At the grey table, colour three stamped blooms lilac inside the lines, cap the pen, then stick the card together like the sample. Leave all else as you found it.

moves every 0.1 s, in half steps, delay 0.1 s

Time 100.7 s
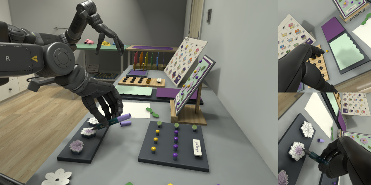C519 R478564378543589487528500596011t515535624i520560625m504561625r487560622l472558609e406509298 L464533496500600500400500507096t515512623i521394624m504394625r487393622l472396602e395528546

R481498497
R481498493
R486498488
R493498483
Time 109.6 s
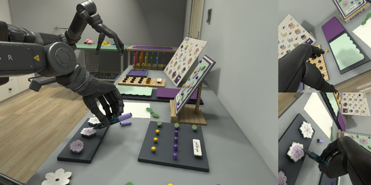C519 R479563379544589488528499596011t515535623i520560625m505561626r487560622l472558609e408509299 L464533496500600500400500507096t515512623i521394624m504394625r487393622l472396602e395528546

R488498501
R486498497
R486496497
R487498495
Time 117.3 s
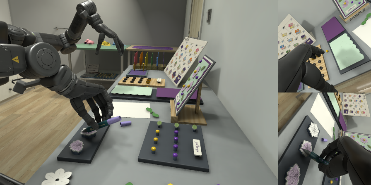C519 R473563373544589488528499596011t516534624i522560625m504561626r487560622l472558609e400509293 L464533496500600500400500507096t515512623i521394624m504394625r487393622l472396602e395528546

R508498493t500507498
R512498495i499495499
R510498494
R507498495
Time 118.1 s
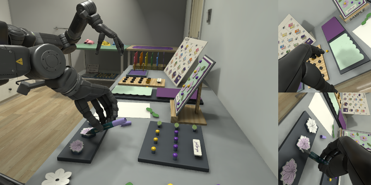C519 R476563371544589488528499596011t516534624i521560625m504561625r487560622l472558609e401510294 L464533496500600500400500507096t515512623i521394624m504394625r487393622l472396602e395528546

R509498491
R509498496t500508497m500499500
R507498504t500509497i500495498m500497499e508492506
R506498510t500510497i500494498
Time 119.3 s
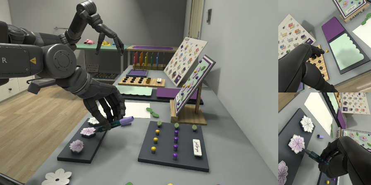C519 R481563374544589488528500596011t516535624i521561625m504561625r487560622l472558609e406509297 L464533496500600500400500507096t515512623i521394624m504394625r487393622l472396602e395528546

R505498507t500511497i500492498
R500498509t500510497i500493498
R492498507
R489498508m500498500
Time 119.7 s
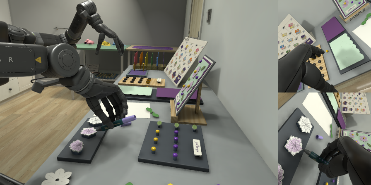C519 R481564376543589488529499596011t516535624i521560625m504561625r487560622l472558609e407509299 L464533496500600500400500507096t515512623i521394624m504394625r487393622l472396602e395528546

R493498510t500509497m500499500
R494498511i499494498
R494498508t500508497
R491498504t500508498
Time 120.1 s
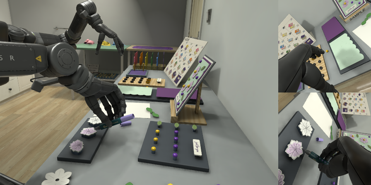C519 R481564378544589488528499596011t516535624i521561625m504561626r487560622l472558609e408508299 L464533496500600500400500507096t515512623i521394624m504394625r487393622l472396602e395528546

R490496506
R491496509i500494498
R494498512
R495498509
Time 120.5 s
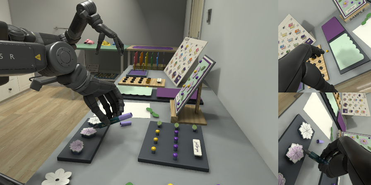C519 R479563380544589488529499596011t515534624i521560625m504561626r487560622l472558609e408508300 L464533496500600500400500507096t515512623i521394624m504394625r487393622l472396602e395528546

R491498504
R488498498
R486498493t500507498i500495499
R486498493
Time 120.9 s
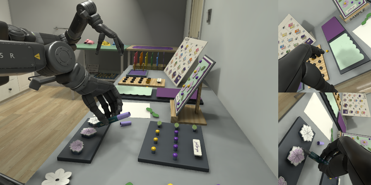C519 R478563380544589488529499596011t515534624i521560625m504561626r487560622l472558609e407508299 L464533496500600500400500507096t515512623i521394624m504394625r487393622l472396602e395528546

R488498498t500506498
R488498501
R488498496i500496499
R488498494t500505499
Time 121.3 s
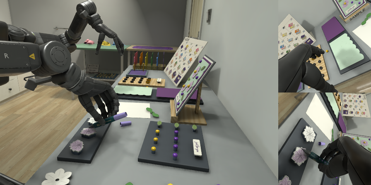C519 R475563379544589488528500596011t515534624i521560626m504561626r487560622l472558609e406509298 L464533496500600500400500507096t515512623i521394624m504394625r487393622l472396602e395528546

R487498495
R489498499
hold
hold
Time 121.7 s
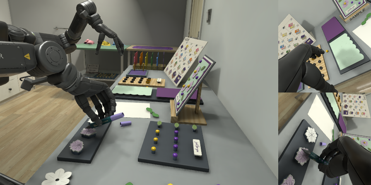C519 R474563379544589488529499596012t515534624i521560626m504561626r487560622l472558609e405509297 L464533496500600500400500507096t515512623i521394624m504394625r487393622l472396602e395528546

Rt500504499i500497499
hold
R496498498
R493498496
R492498494e495492497
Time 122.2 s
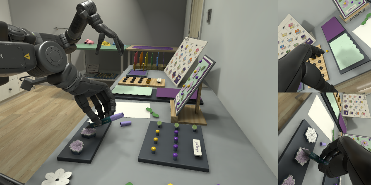C519 R473564379544589488528499596012t515534624i521560626m504561626r487560622l472558609e405509297 L464533496500600500400500507096t515512623i521394624m504394625r487393622l472396602e395528546

R497498489
R500498487
R497500487
R495498488
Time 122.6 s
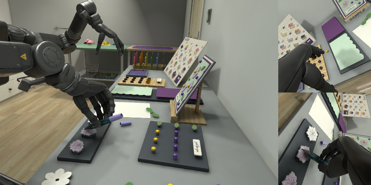C519 R473564377544589488528499596012t515534624i521560626m504561626r487560622l472558609e403508296 L464533496500600500400500507096t515512623i521394624m504394625r487393622l472396602e395528546

R495498488
R497498489
R498498490
R499498488
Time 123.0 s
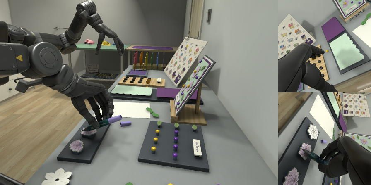C519 R473564375544589488528499596012t515534624i521560626m504561626r487560622l472558609e402508295 L464533496500600500400500507096t515512623i521394624m504394625r487393622l472396602e395528546

R497498487
R496498487
R497498489
R505498491
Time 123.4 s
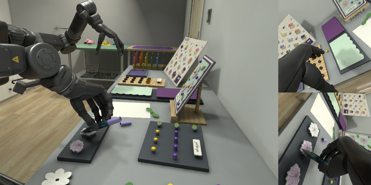C519 R472564373544589488528499596012t515534624i521560626m504561626r487560622l472558609e400508293 L464533496500600500400500507096t515512623i521394624m504394625r487393622l472396602e395528546

R509498496
R510498498
R509498496
R506498492
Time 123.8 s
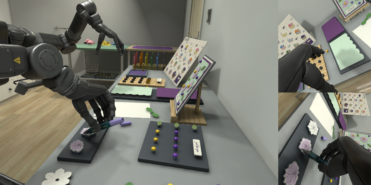C519 R475564372543589488529499596012t515534624i521560626m504561626r487560622l472558609e401509294 L464533496500600500400500507096t515512623i521394624m504394625r487393622l472396602e395528546

R508498493
R508496497
R509496500
R506498497
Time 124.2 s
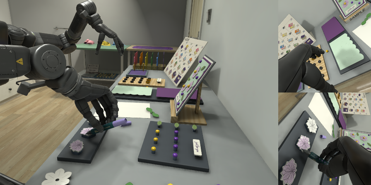C519 R477563371543589488528499596012t515533624i521560626m504561626r487560622l472558609e402509294 L464533496500600500400500507096t515512623i521394624m504394625r487393622l472396602e395528546

R501498498
R494498503
R490496511
R490498511
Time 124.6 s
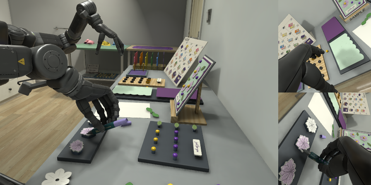C519 R476564372544589488529499596012t515533624i521560626m504561626r487560622l472558609e402509294 L464533496500600500400500507096t515512623i521394624m504394625r487393622l472396602e395528546

R492498512
R490498511
R493498510
R493498510
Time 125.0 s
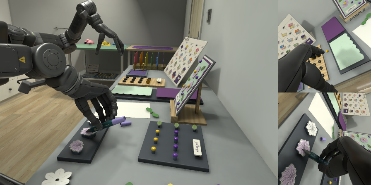C519 R475564374544589488529499596012t515533624i521560626m504561626r487560622l472558609e403509295 L464533496500600500400500507096t515512623i521394624m504394625r487393622l472396602e395528546

R495498509
R495496509
R500498509
R505498507
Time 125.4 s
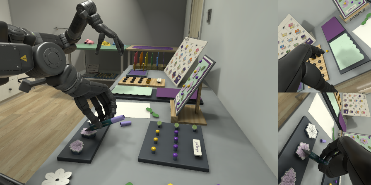C519 R475563376544589487528500596012t515533624i521560626m504561626r487560622l472558609e404509296 L464533496500600500400500507096t515512623i521394624m504394625r487393622l472396602e395528546

R508498506
R508498506
R507498504
R511498501
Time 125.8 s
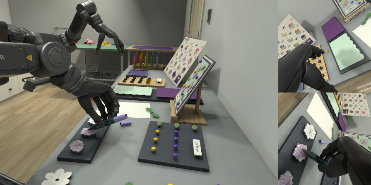C519 R477564378543589488528500596012t515533624i521560626m504561626r487560622l472558609e406509297 L464533496500600500400500507096t515512623i521394624m504394625r487393622l472396602e395528546

R511498497
R507498495e504496505
R503498495e503492504
hold
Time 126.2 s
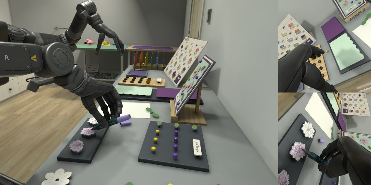C519 R479564377543589487528500596012t515533624i521560626m504561626r487560622l472558609e406508298 L464533496500600500400500507096t515512623i521394624m504394625r487393622l472396602e395528546

hold
hold
R498494499
R499490502
R501486507
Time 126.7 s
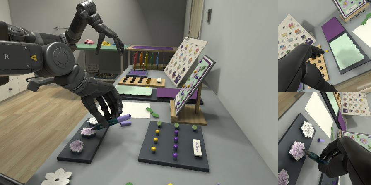C519 R479563377544589488528499596012t515533624i521560626m504561626r487560622l472558609e406507298 L464533496500600500400500507096t515512623i521394624m504394625r487393622l472396602e395528546

R504482518
R509478531
R512476542
R512480547
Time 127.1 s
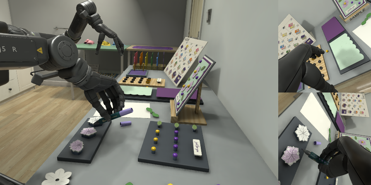C519 R481559383543589488528499596012t515533624i521560626m504561626r487560622l472558609e410506302 L464533496500600500400500507096t515512623i521394624m504394625r487393622l472396602e395528546

R509484543
R507488531
R504490518
R503494508
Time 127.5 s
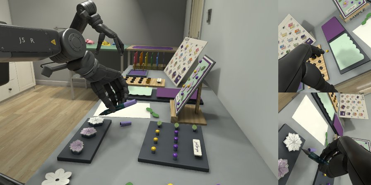C519 R482557390543589487528500596012t515533624i521560626m504561626r487560622l472558609e415504307 L464533496500600500400500507096t515512623i521394624m504394625r487393622l472396602e395528546

hold
hold
hold
R494500490
R491502478
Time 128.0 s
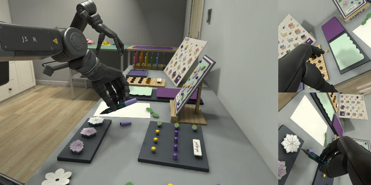C519 R483557390544589487528500596012t515533624i521560626m504561626r487560622l472558609e415504307 L464533496500600500400500507096t515512623i521394624m504394625r487393622l472396602e395528546

R487506460
R486508445e467504465
R481510436e459504461
R482510434
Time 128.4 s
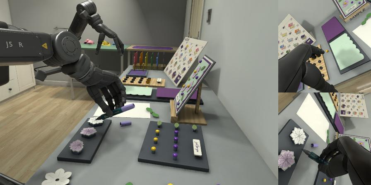C519 R480559380544589488529499596012t515533624i521560626m504561626r487560622l472558609e408505300 L464533496500600500400500507096t515512623i521394624m504394625r487393622l472396602e395528546

R484514444
R486514457
R491514475
R495514488
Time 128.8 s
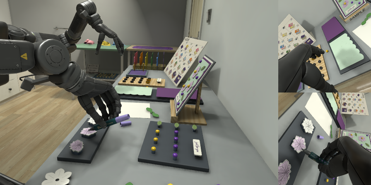C519 R478562371544589488528499596012t515533624i521560626m504561626r487560622l472558609e402508295 L464533496500600500400500507096t515512623i521394624m504394625r487393622l472396602e395528546

R497510496
R498506499
hold
R498500499
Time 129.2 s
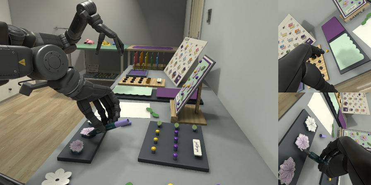C519 R478564371544589488528499596012t515533624i521560626m504561626r487560622l472558609e402509294 L464533496500600500400500507096t515512623i521394624m504394625r487393622l472396602e395528546

R502498496
R505498496
R506496501
R505498507
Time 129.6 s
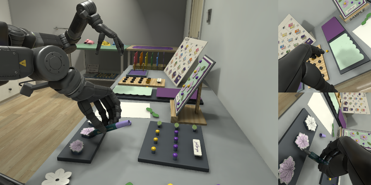C519 R478564370544589488528499596012t515533624i521560626m504561626r487560622l472558609e402509295 L464533496500600500400500507096t515512623i521394624m504394625r487393622l472396602e395528546

R509498509
R509498509
R506496510
R502498510
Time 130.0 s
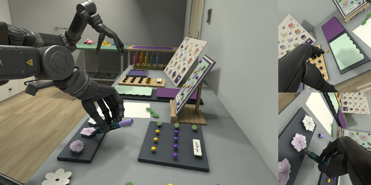C519 R480564373543589488528499596012t515533624i521560625m504561626r487560622l472558609e404509296 L464533496500600500400500507096t515512623i521394624m504394625r487393622l472396602e395528546

R500498509
R499498511
R499498511
R499498511
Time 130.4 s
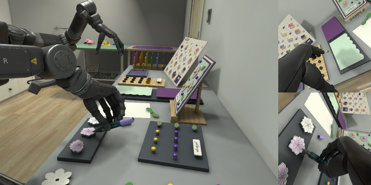C519 R481564375544589488528499596012t515533624i521560625m504561626r487560622l472558609e406509298 L464533496500600500400500507096t515512623i521394624m504394625r487393622l472396602e395528546

R500498509
R500498509
R500498509
R498498508
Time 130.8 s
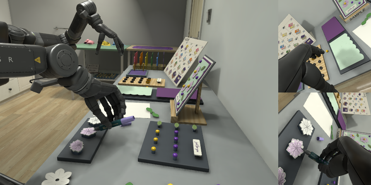C519 R481564377544589488529499596012t515533624i521560625m504561626r487560622l472558609e407509299 L464533496500600500400500507096t515512623i521394624m504394625r487393622l472396602e395528546

R495498502
R490498497
R487498495e492494494
R485496499e492492494
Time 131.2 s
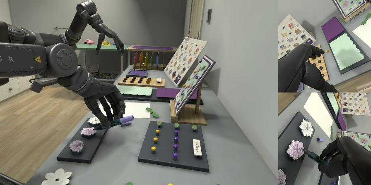C519 R480564377544589488529499596012t515533624i521560625m504561626r487560622l472558609e407509298 L464533496500600500400500507096t515512623i521394624m504394625r487393622l472396602e395528546

R486496502
R487498503
R495500502
R504498500
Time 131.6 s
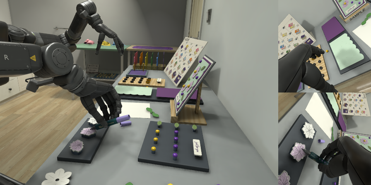C519 R478564378544589488529499596012t515533624i521560625m504561626r487560622l472558609e406508298 L464533496500600500400500507096t515512623i521394624m504394625r487393622l472396602e395528546

hold
hold
hold
R503498499
R506498501
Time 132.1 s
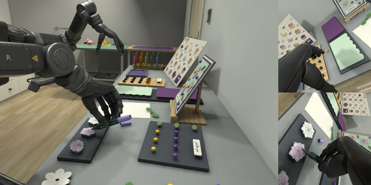C519 R479564378544589488528500596012t515533624i521560625m504561626r487560622l472558609e407508298 L464533496500600500400500507096t515512623i521394624m504394625r487393622l472396602e395528546

R504498505
R499498506
R495498506
R494498508
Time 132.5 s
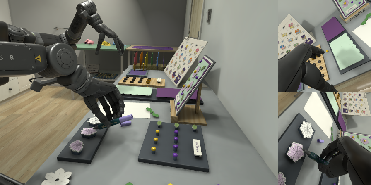C519 R480564379544589488528500596012t515533624i521560625m504561626r487560622l472558609e408508299 L464533496500600500400500507096t515512623i521394624m504394625r487393622l472396602e395528546

R491496504
R488496501
R487498495
R488498494
